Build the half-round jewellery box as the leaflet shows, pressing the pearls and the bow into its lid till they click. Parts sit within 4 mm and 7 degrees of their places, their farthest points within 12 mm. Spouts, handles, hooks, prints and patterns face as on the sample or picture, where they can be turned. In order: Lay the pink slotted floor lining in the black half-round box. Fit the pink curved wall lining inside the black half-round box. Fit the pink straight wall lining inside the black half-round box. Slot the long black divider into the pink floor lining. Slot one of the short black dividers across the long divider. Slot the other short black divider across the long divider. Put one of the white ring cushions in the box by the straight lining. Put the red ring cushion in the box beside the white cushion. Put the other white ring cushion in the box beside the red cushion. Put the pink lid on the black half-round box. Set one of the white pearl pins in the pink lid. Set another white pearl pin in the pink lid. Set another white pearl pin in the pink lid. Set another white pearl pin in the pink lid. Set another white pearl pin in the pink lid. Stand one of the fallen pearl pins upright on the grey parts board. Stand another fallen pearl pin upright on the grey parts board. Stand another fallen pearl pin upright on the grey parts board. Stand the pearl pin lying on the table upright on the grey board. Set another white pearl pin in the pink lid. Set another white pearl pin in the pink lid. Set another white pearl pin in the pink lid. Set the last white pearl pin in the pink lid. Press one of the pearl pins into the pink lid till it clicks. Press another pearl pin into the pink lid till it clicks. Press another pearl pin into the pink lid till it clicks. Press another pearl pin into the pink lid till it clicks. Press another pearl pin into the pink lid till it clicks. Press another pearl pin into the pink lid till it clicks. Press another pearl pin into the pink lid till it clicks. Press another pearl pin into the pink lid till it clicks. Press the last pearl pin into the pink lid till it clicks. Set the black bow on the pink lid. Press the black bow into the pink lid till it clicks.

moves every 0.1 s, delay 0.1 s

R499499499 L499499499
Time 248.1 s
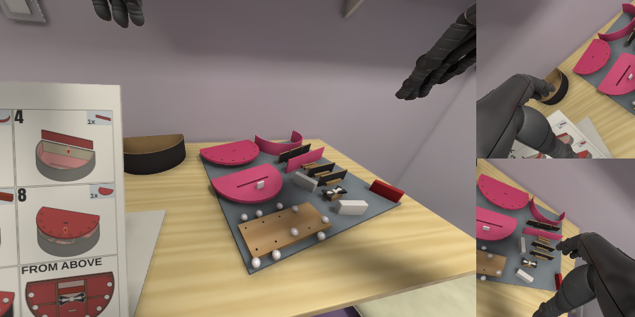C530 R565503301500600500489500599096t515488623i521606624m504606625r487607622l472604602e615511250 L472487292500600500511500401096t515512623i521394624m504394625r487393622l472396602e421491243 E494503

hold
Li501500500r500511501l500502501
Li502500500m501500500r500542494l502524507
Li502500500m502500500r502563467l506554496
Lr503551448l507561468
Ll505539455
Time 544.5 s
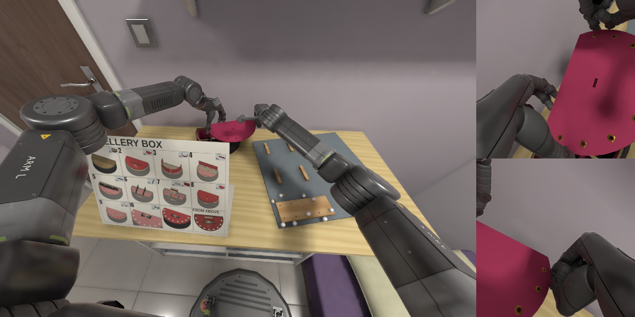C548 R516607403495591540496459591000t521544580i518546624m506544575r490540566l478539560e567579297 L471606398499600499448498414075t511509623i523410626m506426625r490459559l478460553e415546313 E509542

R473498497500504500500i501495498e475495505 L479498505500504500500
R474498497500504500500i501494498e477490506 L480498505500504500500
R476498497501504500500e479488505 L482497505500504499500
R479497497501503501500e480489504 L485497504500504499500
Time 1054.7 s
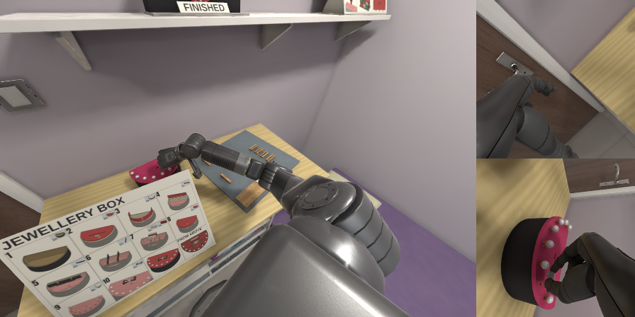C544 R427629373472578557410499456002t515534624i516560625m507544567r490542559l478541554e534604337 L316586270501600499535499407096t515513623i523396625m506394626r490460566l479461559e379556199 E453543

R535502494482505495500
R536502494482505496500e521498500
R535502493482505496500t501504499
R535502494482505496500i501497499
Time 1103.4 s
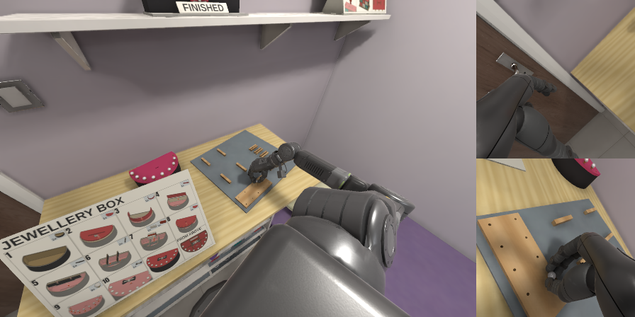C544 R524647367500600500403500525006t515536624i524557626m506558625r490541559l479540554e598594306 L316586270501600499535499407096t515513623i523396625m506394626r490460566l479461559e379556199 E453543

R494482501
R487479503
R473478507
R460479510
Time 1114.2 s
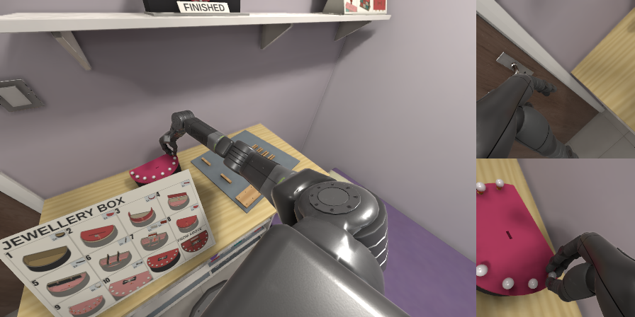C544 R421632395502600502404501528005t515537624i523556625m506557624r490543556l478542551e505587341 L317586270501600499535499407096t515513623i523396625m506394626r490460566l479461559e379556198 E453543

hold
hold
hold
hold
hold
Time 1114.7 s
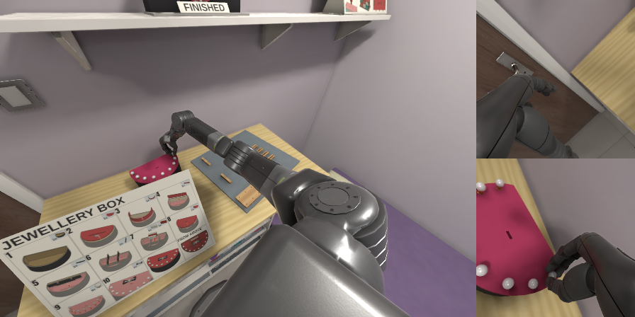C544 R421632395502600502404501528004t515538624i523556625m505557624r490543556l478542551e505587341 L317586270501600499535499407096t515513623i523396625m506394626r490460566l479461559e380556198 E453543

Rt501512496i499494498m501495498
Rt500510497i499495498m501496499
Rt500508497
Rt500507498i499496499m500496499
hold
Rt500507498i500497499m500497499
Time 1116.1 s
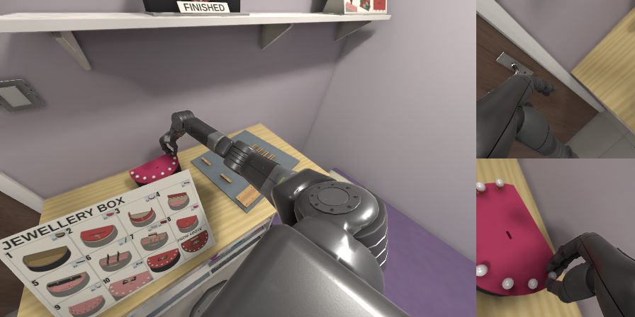C544 R421632395502600502404501528008t515535624i524557625m507559625r490542556l478542551e505587341 L317586270501600499535499407096t515513623i523396625m506394626r490460566l479461559e380556198 E453543

Rt500496500i500504500m500504500
R501498500500500500500t500497500
R501498499i500503500m500502500r500499502l500499501
Rr500497503l500499503
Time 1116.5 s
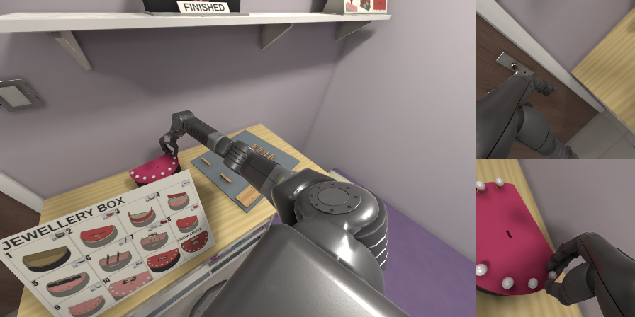C544 R421632395502600502404501528015t515532624i524561625m507563625r490542556l478542551e505587341 L317586270501600499535499407096t515513623i523396625m506394626r490460566l479461559e380556198 E453543

Rr500499506l501497504
Rr500499504l501499505
Rr500500503
Rr500500502l500500503
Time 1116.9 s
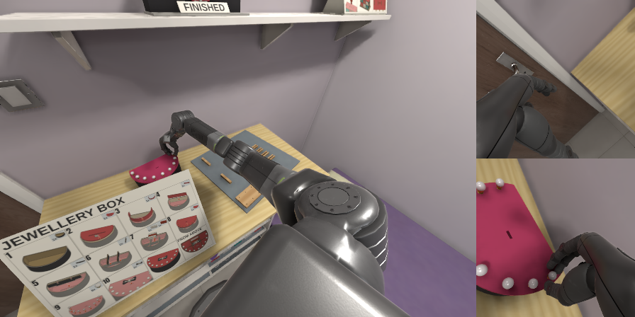C544 R421632394502600502404501528017t515531624i524563625m507563625r490540562l478539555e505587341 L317586270501600499535499407096t515513623i523396625m506394626r490460566l479461559e380556198 E453543

Rr500500502
R501497500r500500502l500500502
R501495500r500500502
R501491499r500500502l501500501
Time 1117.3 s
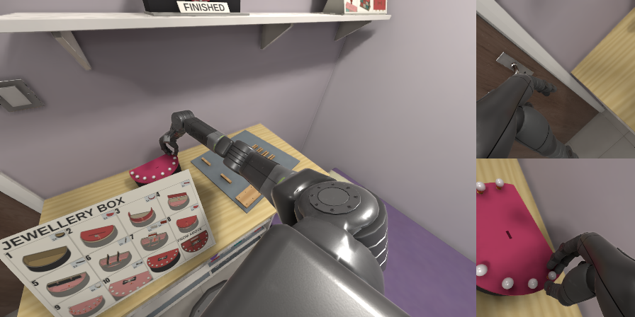C544 R421631395502600502404501528017t515531624i524563625m507563625r490540564l478539559e505587341 L317586270501600499535499407096t515513623i523396625m506394626r490460566l479461559e380556198 E453543

R502488499
R502486500
R501486500
R500485497500498502500
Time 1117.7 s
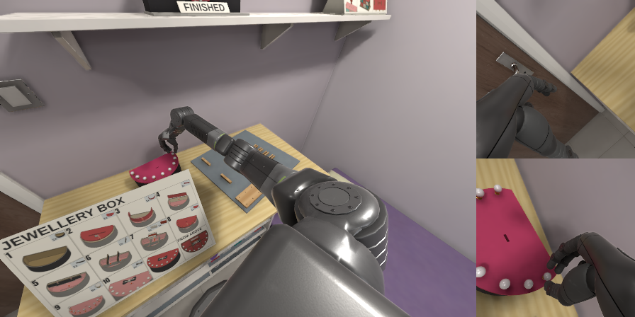C544 R422627395502600502404501528017t515531624i524563625m507563625r490540566l479539559e506586342 L317586270501600499535499407096t515513623i523396625m506394626r490460566l479461559e379556198 E453543

R499485495501494505500
R499491492502490508500
R498496490502488511500
R497500488501486513500
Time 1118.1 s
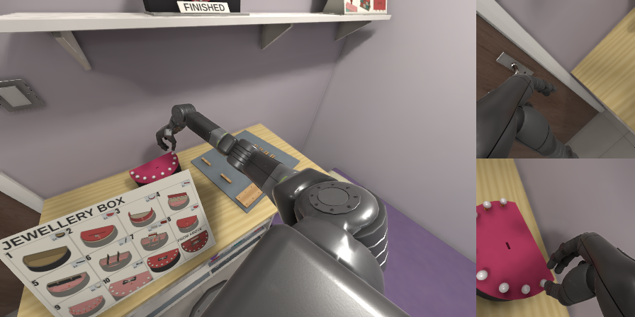C544 R420623392494600504402493518017t515531624i524563625m507563625r490540566l479539559e508587342 L317586270501600499535499407096t515513623i523396625m506394626r490460566l479461559e380556198 E453543

R496499488500485514500
R496500489500485514500
R496501489499485513500
R496501489499485513500
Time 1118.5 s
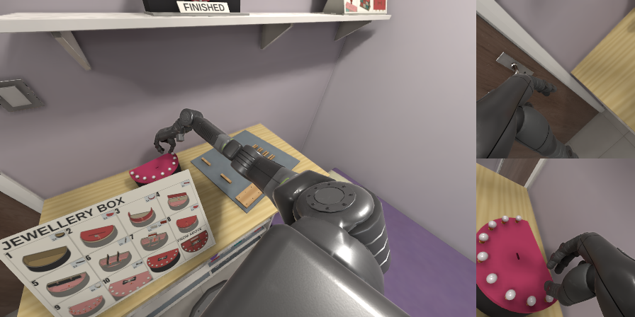C544 R418623388474597501403474498017t515531624i524563625m507563625r490540566l479539559e511592341 L317586270501600499535499407096t515513623i523396625m506394626r490460566l479461559e379556198 E453543

R496500489498485513500
R497500491498487512500
R497499492498489510500
R498499494498492507500
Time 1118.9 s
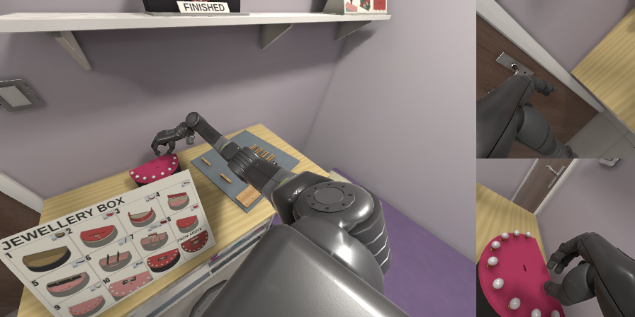C544 R415623384459591492411458480017t515531624i524563625m507563625r490540566l479539559e509593339 L317586270501600499535499407096t515513623i523396625m506394626r490460566l479461559e379556198 E453543

R499499496499495504500
hold
R501499498500499501500
hold
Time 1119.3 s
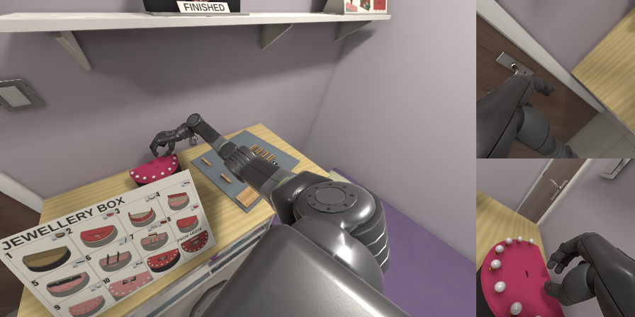C544 R414623382455588488415453475017t515531624i524563625m507563625r490540566l479539559e506591339 L317586270501600499535499407096t515513623i523396625m506394626r490460566l479461559e380556198 E453543

hold
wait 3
R501498500
Re500504503 L502497500e499503502
Re501509504 Le499505503
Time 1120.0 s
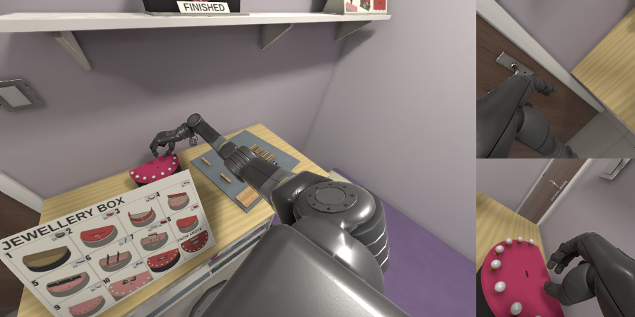C544 R414623382455588487415453475017t515531624i524563625m507563625r490540566l479539559e506591339 L317586270501600499536499407096t515513623i523396625m506394626r490460566l479461559e380556198 E453543

R502499499e502514504 L501498499e498507503
Re502514504 Le498507503
Re502516505 Le497509503
Re502518506 L502497499e497510503
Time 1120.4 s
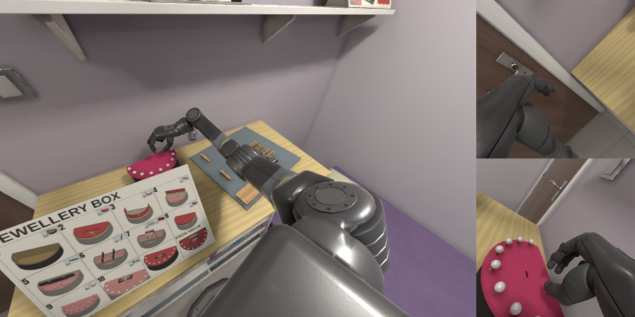C545 R416616381455588488415453475017t515531624i524563625m507563625r490540566l479539559e509592339 L318579268501600499535499407096t515513623i523396625m506394626r490460566l479461559e380553197 E453543

R501497499e502519507 Le496511503
Re501519507 Le496511504
R501497500e500518508 Le496511505
Re500518508 Le496511505
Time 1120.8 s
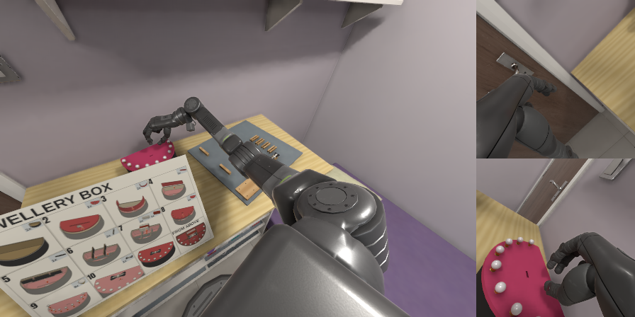C546 R418609379455588488415453475017t515531624i524563625m507563625r490540566l479539559e512590339 L320571266501600499535499406096t515513623i523396625m506394626r490460566l479461559e381549196 E453543

Re500519508 Le496511505
Re499519508 Le496511505
Re499518509 Le496512506
Re498518509 Le496512506
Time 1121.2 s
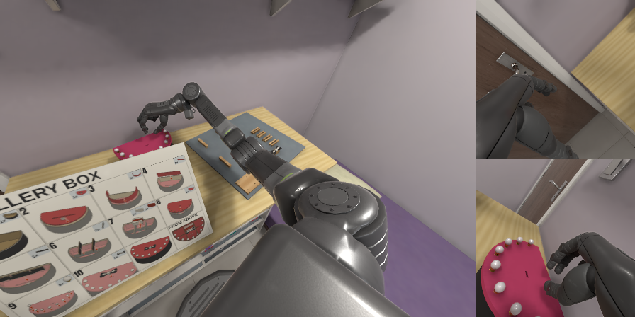C547 R422599376455588488415453476017t515531624i524563625m507563625r490540566l479539559e516589339 L324561264501600499535499406096t515513623i523396625m506394626r490460566l479461559e383544194 E453543

R501499499e498518509 Le496512506
Re497518509 Le496511507
R501499499e497518510 L501499500e496512507
R501499499e496518510 Le495512507
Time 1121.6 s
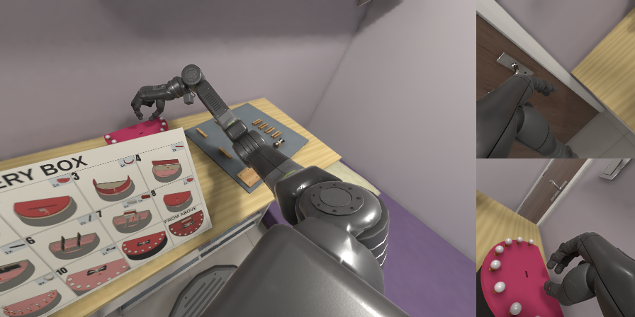C548 R426589372455588488415453476017t515531624i524563625m507563625r490540566l479539559e521586339 L328551260501600499535499406096t515513623i523396625m506394626r490460566l479461559e385539193 E453543

R501500499e496515508 Le496510507
R501499500e496510506 L502499499e497507505
Re497506504 L502499499e498504504
Le499504504
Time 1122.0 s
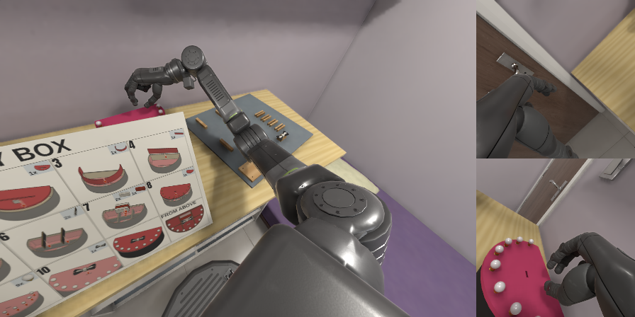C550 R430581369455588488415453476017t515531624i524563625m507563625r490540566l479539559e524585339 L332543258501600499535499406096t515513623i523396625m506394626r490460566l479461559e387535191 E453543

R501500499
hold
hold
hold
hold
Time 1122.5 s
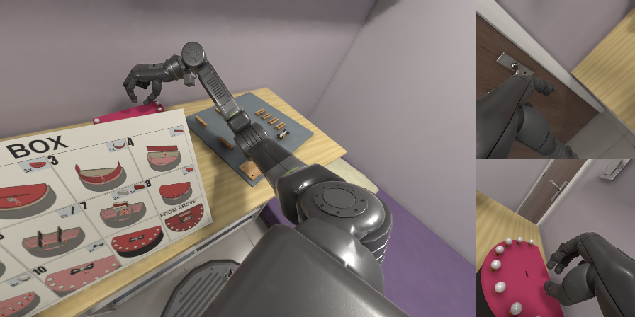C550 R431580369454588488415453476017t515531624i524563625m507563625r490540566l479539559e524585339 L332542257501600499535499406096t515513623i523396625m506394626r490460566l479461559e387535192 E453543

hold
hold
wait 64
Re505494504
Re512488509
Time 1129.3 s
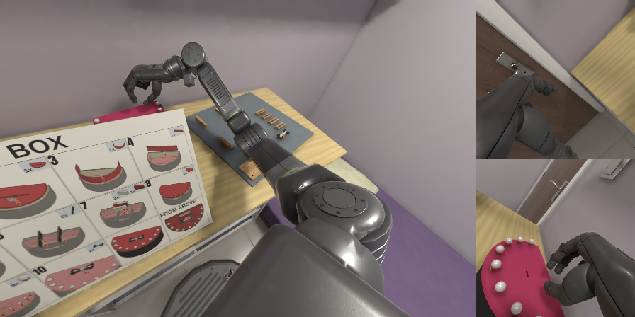C550 R431580369455588488415453476017t515531624i524563625m507563625r490540566l479539559e524585339 L332542257501600499535499406096t515513623i523396625m506394626r490460566l479461559e386535192 E453543

Re515485510
Re514484510
Re513483509
Re512483508
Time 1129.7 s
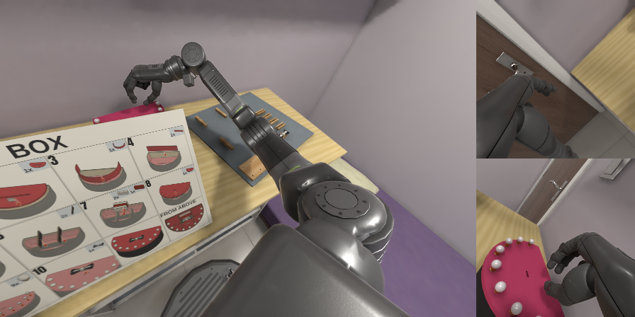C550 R431580369455588488415453476017t515531624i524563625m507563625r490540566l479539559e530580342 L332542257501600499535499406096t515513623i523396625m506394626r490460566l479461559e386535192 E453543

Re509485507
hold
hold
hold
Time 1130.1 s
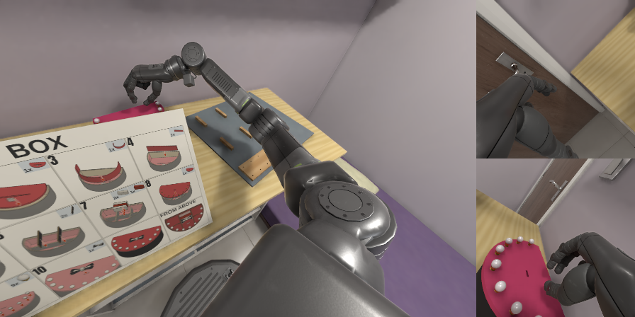C550 R431580369455588488415453476017t515531624i524563625m507563625r490540566l479539559e535574345 L332542257501600499535499406096t515513623i523396625m506394626r490460566l479461559e386535192 E453543

hold
Rt503501500i500504501
Rt525512498i502522502m500512504r500500502l500500501
Rt545529486i503551494m500540505r499507531l500498511
Rt547546470i502564480m499569492r494546554l493517538
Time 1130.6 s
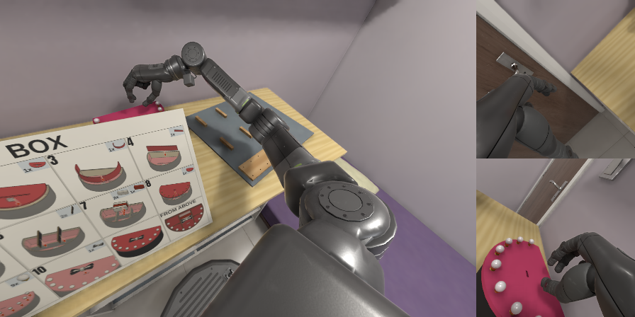C550 R431580369455588488415453476026t539541622i526586627m507578630r489539574l479538562e535574345 L332542257501600499535499406096t515513623i523396625m506394626r490460566l479461559e386535192 E453543

Rt524554458i500554473m498573475r494590537l484557540
Rt497547461i500531478r494593503l480579516
Rt489528477i500513488r495560479l484563491
Rt492513489i500506494m499507493l495529485
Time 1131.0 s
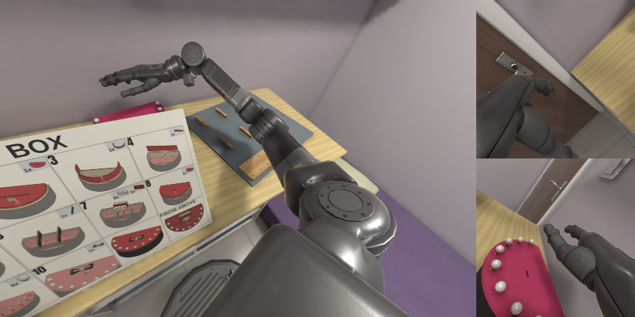C550 R431580369455588488415453476033t563596580i527640601m505649607r483630610l461603601e535574345 L332542257501600499535499406096t515513623i523396625m506394626r490460566l479461559e386535192 E453543

Rt495505495m499503496r499509492l501509493
Rt497502500l502506494
Ri500501498
R501499500m500501499r500501499
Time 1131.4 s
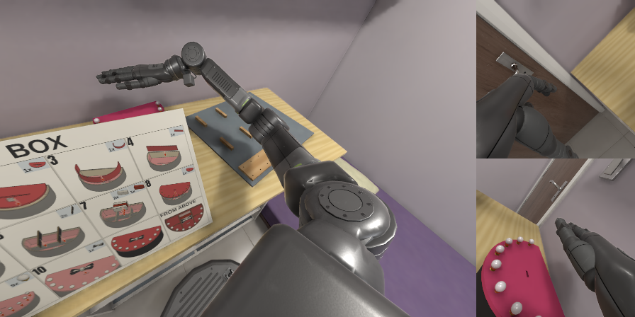C550 R431580369455588488415453476029t556604573i527644597m504653603r482645597l460621587e535574345 L332542257501600499535499406096t515513623i523396625m506394626r490460566l479461559e386535192 E453543

R499502502500499500500r500501498
R497506505i500501498
R493511509500498500500
R491516514500497500500r500501498
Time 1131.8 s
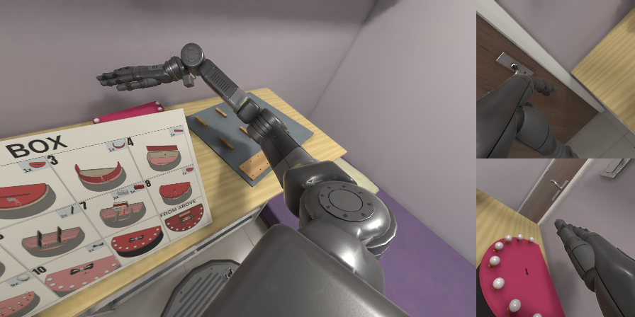C550 R430582370455588487415453475029t556604575i526642599m504654602r482644599l460623585e533574345 L332542257501600499535499406096t515513623i523396625m506394626r490460566l479461559e386535192 E453543

R488521518500496500500
R487524520500496500500
R490525515500497500500r500502497
R494524509
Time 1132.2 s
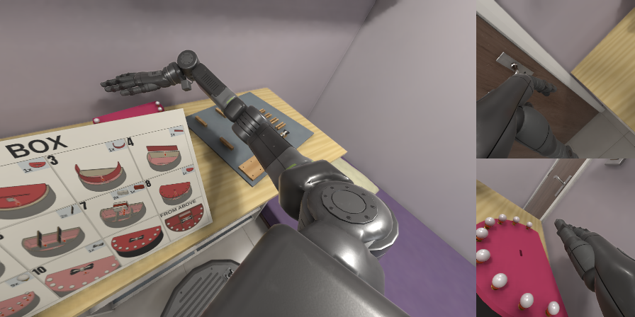C550 R425591378456588484417453471029t556604575i526641600m504654602r482643600l460623585e522573343 L332542257501600499535499406096t515513623i523396625m506394626r490460566l479461559e387535192 E453543

R499518504
R501511501
R501505499
R501502499
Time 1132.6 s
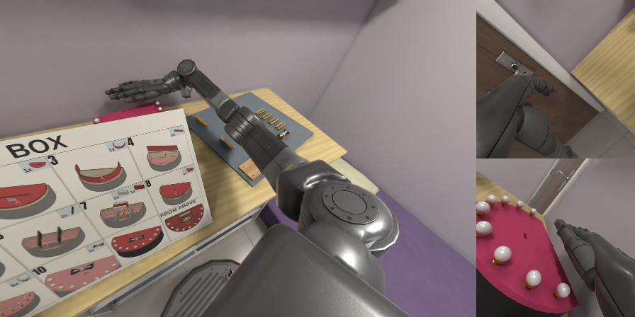C550 R424598379456588484417453470029t556604575i526641600m504654602r483642601l460623585e516573341 L332542257501600499535499406096t515513623i523396625m506394626r490460566l479461559e387535191 E453543

R501500499
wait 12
R501499499
hold
hold
hold
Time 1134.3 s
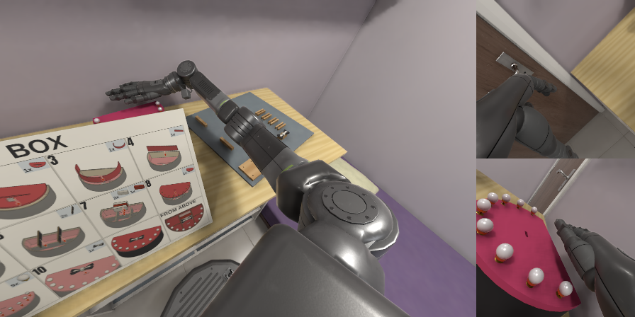C550 R423599379456588484417453470029t556604575i526641600m504654602r483642601l460623585e516573341 L332542257501600499535499406096t515513623i523396625m506394626r490460566l479461559e387535191 E453543

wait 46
R502505499500499500500
R502511499
R501512499
R501511499
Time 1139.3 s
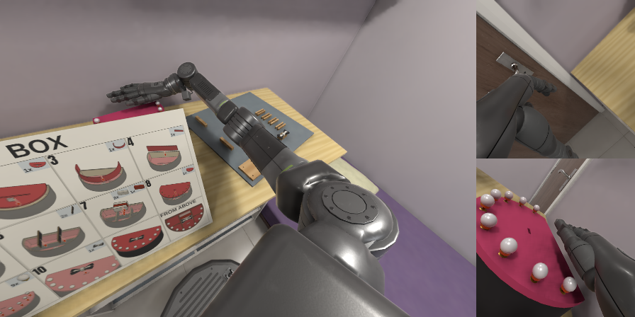C550 R424601379456588484417453470029t556604575i526641600m504654602r483642601l460623585e515574341 L332542257501600499535499406096t515513623i523396625m506394626r490460566l479461559e387535192 E453543

R501509499
R501511498
R501514499
R501518500
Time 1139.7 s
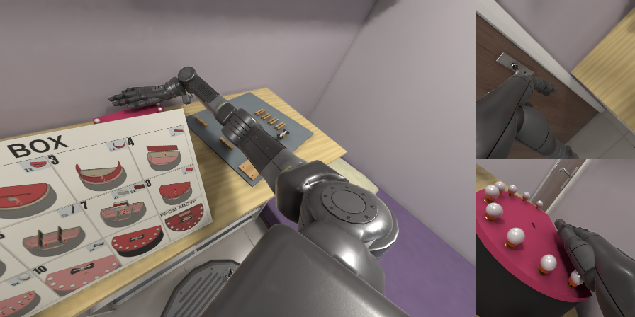C550 R423604380456588484417453470029t556604574i526641600m504654602r483642601l460623585e514574341 L332542257501600499535499406096t515513623i523396625m506394626r490460566l479461559e386535192 E453543

R501518500
R502519499
R502513499
R502505499
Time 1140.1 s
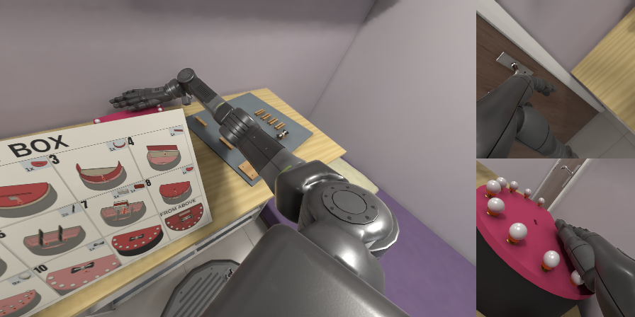C550 R423605380457589484417454469028t555604574i526641600m504654602r483642601l460623585e512574341 L332543258501600499535499406096t515513623i523396625m506394626r490460566l479461559e386535193 E453543

R501494499
R502485498e512502504
R506481492500502503500
R511484484500504502500
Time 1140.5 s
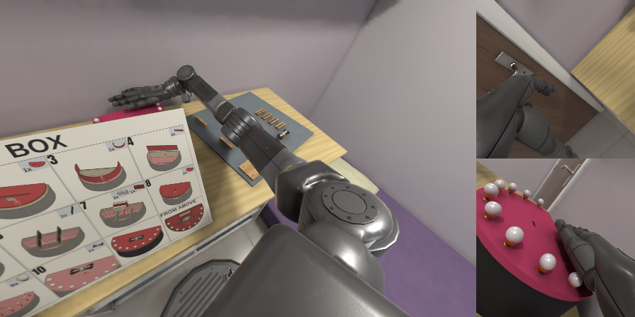C550 R424603379458589484416455470028t555604574i526641600m504654602r483642601l460623585e515573340 L332543258501600499535499406096t515513623i523396625m506394626r490460566l479461559e387535192 E453543

R513492481500504501500
R511496483500503501500
R506498490
hold
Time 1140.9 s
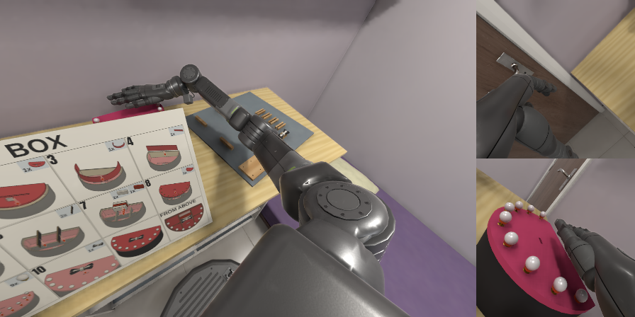C550 R428599373456589486415454474029t555604574i526641600m504654602r483642601l460623585e528580342 L332542257501600499535499406096t515513623i523396625m506394626r490460566l479461559e386535192 E453543

R501499499
hold
hold
hold
hold
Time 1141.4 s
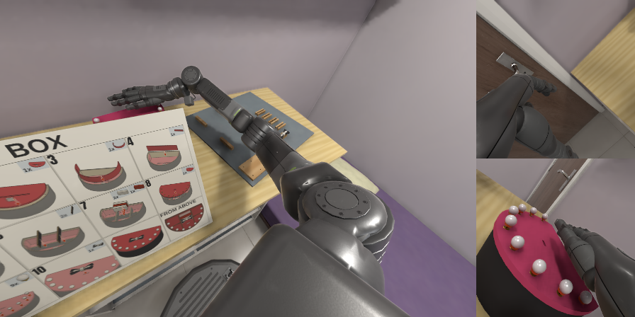C550 R428599372455588486416453474029t555604574i526641600m504654602r483642601l460623585e530580342 L332542257501600499535499406096t515513623i523396625m506394626r490460566l479461559e387535192 E453543

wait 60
R500504499
R500509498500501500500
R500511498
R501510499
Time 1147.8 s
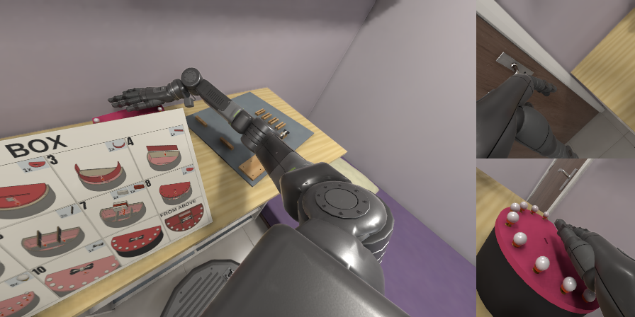C550 R428602372455588486415453474029t555604574i526641600m504654602r483642601l460623585e530582341 L332542257501600499535499406096t515513623i523396625m506394626r490460566l479461559e387535192 E453543

R501509500
R501510500
R501514500
R501517500
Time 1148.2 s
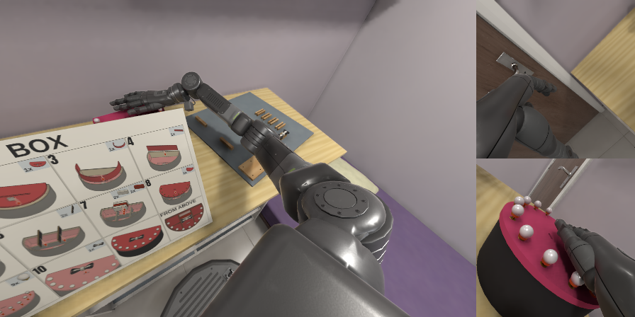C550 R428603373455588487415453475029t555604574i526641600m504654602r483642601l460623585e529583342 L332542257501600499535499406096t515513623i523396625m506394626r490460566l479461559e386535192 E453543

R501520500
R501518500
R501512499
R501504499
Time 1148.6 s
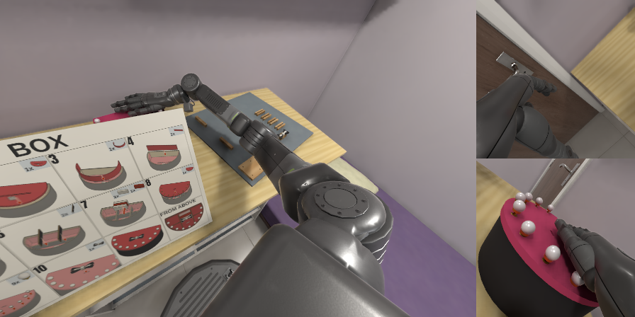C550 R427605373457589487415455475028t555604574i526641600m504654602r483642601l460623585e528583342 L332542258501600499535499406096t515513623i523396625m506394626r490460566l479461559e386535193 E453543

R501494499
R501485497e507497502
R502481490500504503500
R504484482500508503500
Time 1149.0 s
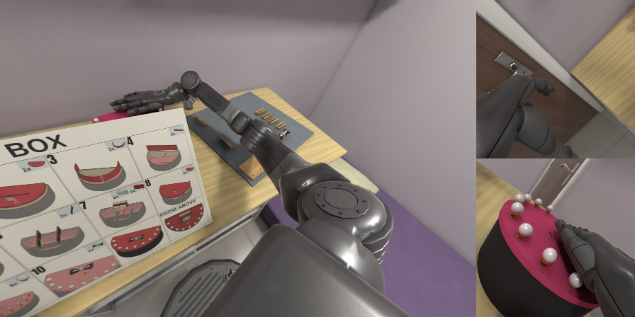C550 R428603372457589487414455475029t555604574i526641600m504654602r483642601l460623585e530581341 L332542258501600499535499406096t515513623i523396625m506394626r490460566l479461559e387535192 E453543

R506497480500509501500
R504507484500507501500
R502511491
R500510496
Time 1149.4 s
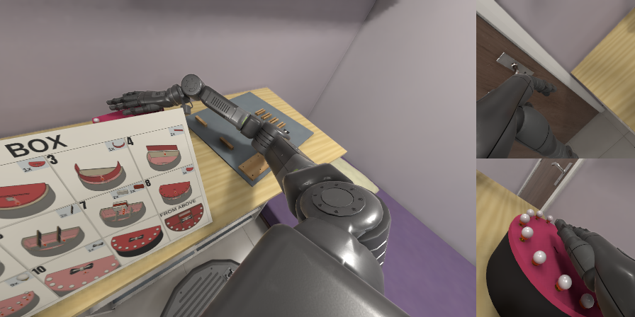C550 R429601366454589492413454484029t555604574i526641600m504654602r483642601l460623585e539584342 L332542257501600499535499406096t515513623i523396625m506394626r490460566l479461559e386535192 E453543

R501509500
R501511499500500500500
R501514500
R501518500
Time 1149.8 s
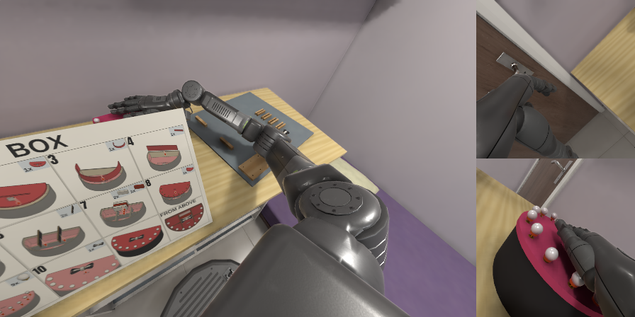C550 R429603365454588492413453485028t555604574i526641600m504654602r483642601l460623585e540586341 L332542257501600499535499406096t515513623i523396625m506394626r490460566l479461559e386535192 E453543

R501520501
R501521500
R501512500
R501504499
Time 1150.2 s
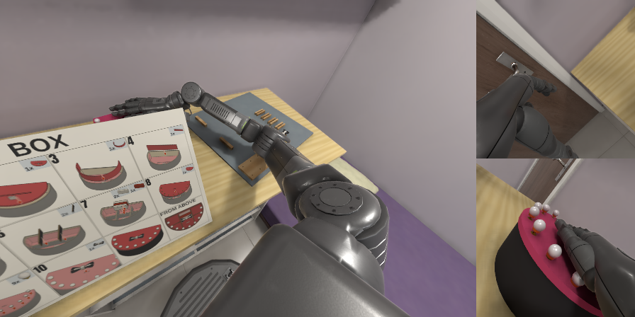C550 R429605366455589493412455485028t555604574i526641600m504653602r483642601l460623585e539586342 L332542258501600499535499406096t515513623i523396625m506394626r490460566l479461559e386535193 E453543

R501494499
R501484498500501503500
R499481492500506503500
R497485485500512502500e515493502
